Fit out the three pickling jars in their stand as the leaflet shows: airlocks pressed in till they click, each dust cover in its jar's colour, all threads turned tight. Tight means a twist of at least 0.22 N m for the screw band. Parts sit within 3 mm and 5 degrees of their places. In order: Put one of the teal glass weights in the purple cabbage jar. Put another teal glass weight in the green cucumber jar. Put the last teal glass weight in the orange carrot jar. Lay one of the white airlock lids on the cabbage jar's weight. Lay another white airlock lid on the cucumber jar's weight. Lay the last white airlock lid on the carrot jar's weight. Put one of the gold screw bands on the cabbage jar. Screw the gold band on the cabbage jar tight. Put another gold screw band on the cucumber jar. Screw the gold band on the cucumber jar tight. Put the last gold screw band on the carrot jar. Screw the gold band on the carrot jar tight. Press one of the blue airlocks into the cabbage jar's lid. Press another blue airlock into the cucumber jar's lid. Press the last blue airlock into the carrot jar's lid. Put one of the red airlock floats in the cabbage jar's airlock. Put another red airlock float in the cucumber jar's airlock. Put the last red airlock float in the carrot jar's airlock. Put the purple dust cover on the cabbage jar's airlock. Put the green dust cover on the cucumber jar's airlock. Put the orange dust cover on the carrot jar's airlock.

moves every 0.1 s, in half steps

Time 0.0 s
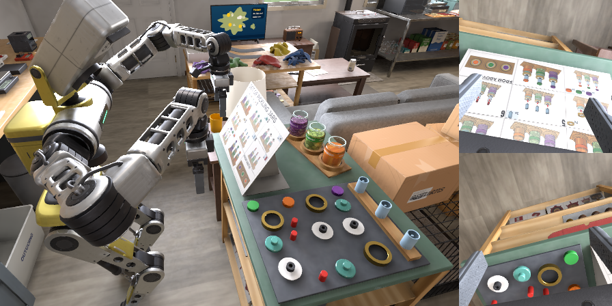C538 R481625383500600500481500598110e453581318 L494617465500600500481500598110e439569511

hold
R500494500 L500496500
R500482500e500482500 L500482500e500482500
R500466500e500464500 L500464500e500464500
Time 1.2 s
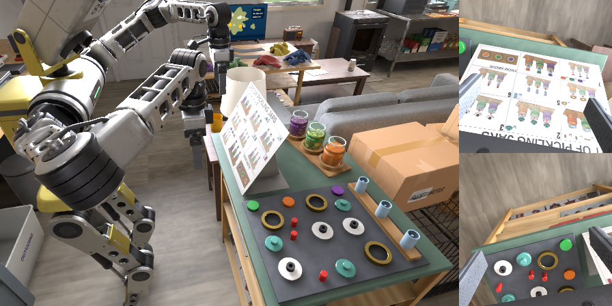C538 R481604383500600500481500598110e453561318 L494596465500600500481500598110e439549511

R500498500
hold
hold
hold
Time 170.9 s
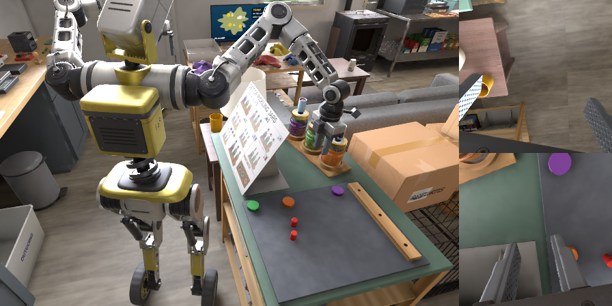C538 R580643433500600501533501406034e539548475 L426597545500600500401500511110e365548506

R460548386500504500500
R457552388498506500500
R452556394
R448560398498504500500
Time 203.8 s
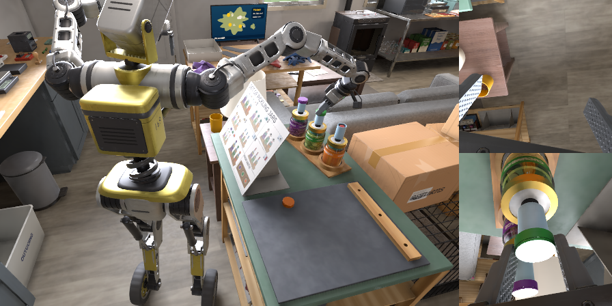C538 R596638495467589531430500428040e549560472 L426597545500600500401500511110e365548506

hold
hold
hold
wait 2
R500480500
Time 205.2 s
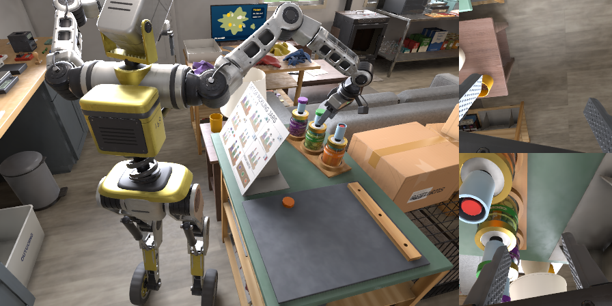C538 R592632469476593528425500434055e544547469 L426597545500600500401500511110e365548506

R464532387488510492500e497482484
R459540390488510492500
R455544393488512492500
R450548398486512493500
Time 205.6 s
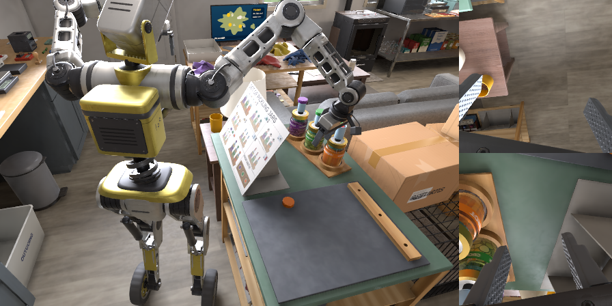C538 R582641443485597521419500442055e544544465 L426596545500600500401500511110e365548506

R447554403486512493500
R446560407488512490500
R445564411488512492500
R442568418486510493500
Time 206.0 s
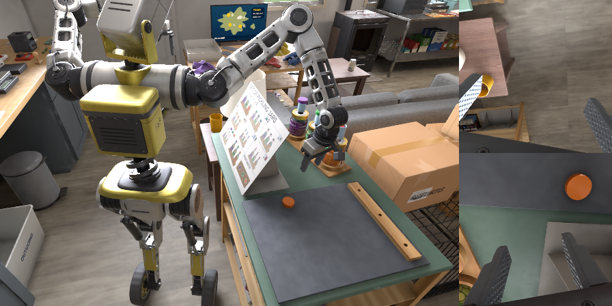C538 R570654423492599514414500449055e549546459 L426596545500600500401500511110e365548506

R442574424486510493500
R444576436487510495500
R451574449489510494500
R463562471493506495500
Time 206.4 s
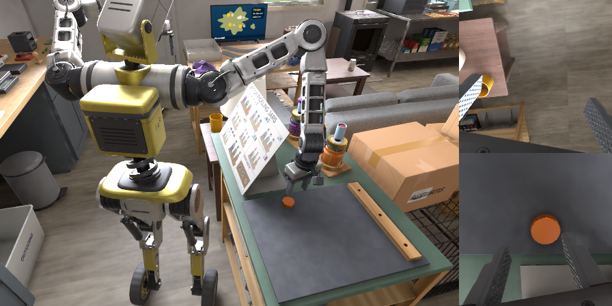C538 R559670411497600506410500456055e557553447 L426596545500600500401500511110e365548506

R478544490496502499500
R492522500
hold
hold
hold
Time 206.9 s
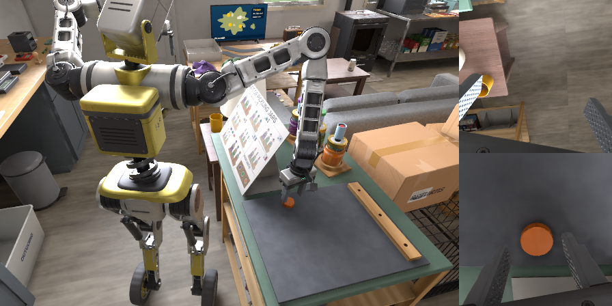C538 R557674410498600504410500456055e559557444 L426597545500600500401500511110e365548506

hold
R499514506
R496530511
R494536511
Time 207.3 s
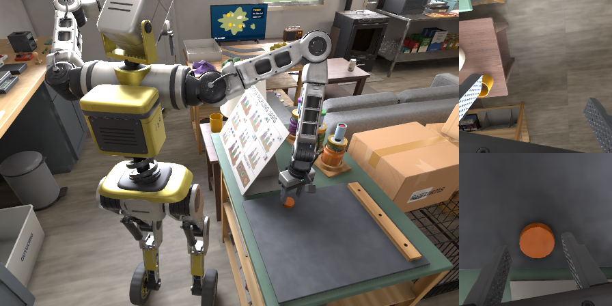C538 R556678412498600504410500456055e560558442 L426597545500600500401500511110e365548506

R496534509
R495530507
R497526505
R500516500
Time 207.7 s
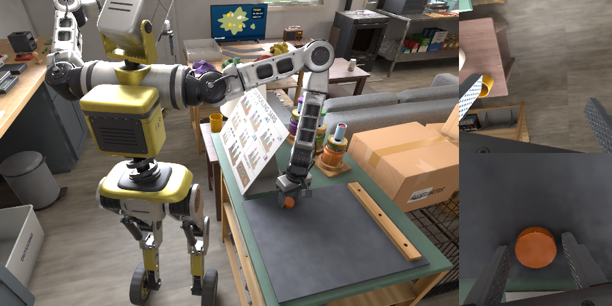C538 R556684413498600504410500456055e562563439 L426597545500600500401500511110e365548506

hold
R500500500
R500498500500502500460
R500500500500502500460
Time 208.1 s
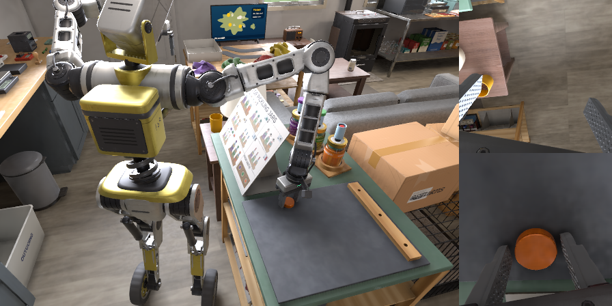C538 R556685413498600504410500457041e562564439 L426597545500600500401500511110e365548506

R500500500500500500460
R500500500500500500490
R500500500500500500490
R500500500500500500490
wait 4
R500488500
R502476502
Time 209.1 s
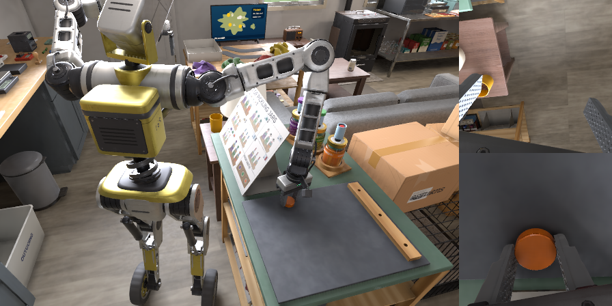C538 R556683413498600504410500457040e562563439 L426596545500600500401500511110e365548506

R511464506
R527454511
R550438522
R566426533
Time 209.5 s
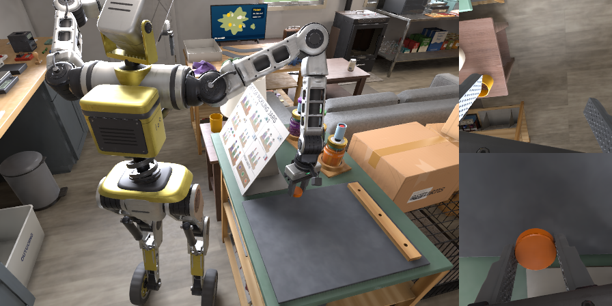C538 R564672416498600504410500456040e558555446 L426596545500600500401500511110e365548506

R576420540
R577420547
R578422553
R579426555
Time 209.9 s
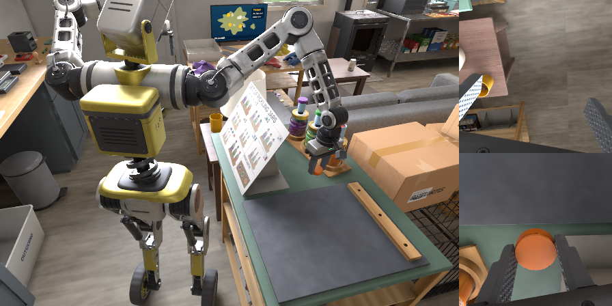C538 R578656425498600504410500456040e549548460 L426597545500600500401500511110e365548506

R578428560
R575428566
R572432571
R569436576
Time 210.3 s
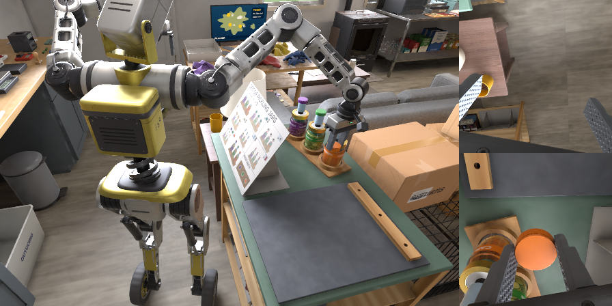C538 R596639441497600504410499456040e544548469 L426597545500600500401500511110e365548506

R566442584
R560448592
R548460596
R537474590
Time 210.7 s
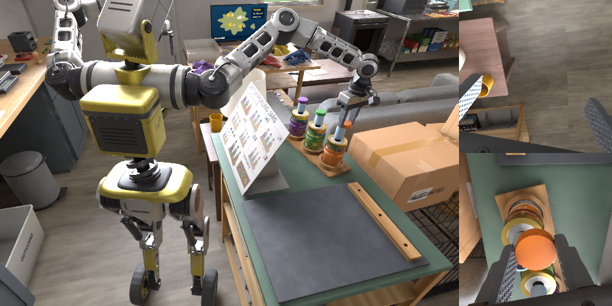C538 R607630458497600504410499456040e543551474 L426596545500600500401500511110e365548506

R522494569
R509510543
R502510520
R501504506
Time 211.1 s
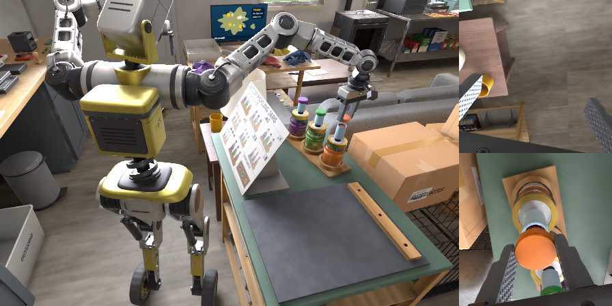C538 R610630468497600504410500457040e543555476 L426597545500600500401500511110e365548506

hold
hold
hold
R500512498
R500526498
